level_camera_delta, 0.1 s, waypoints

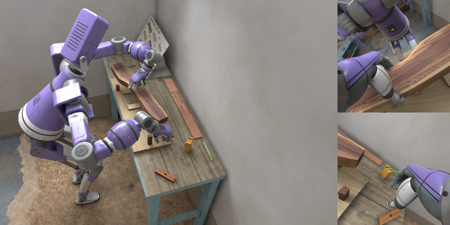R 50 1136 908, 0 100 0, 94 0 33, 36, tips 15 22 125, 24 72 125, 6 72 126, -10 40 66. L -104 1136 1299, 4 100 3, 82 -6 57, 73, tips 15 -1 125, 24 -89 126, 6 -90 126, -10 -43 55. Base. Camera 2107, 5 72 70, 100 -7 0

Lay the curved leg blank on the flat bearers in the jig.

R499500500500499501499t500500500m500500500r500500500 L485508500500524500486t502456494i498525498m500523495r500500500
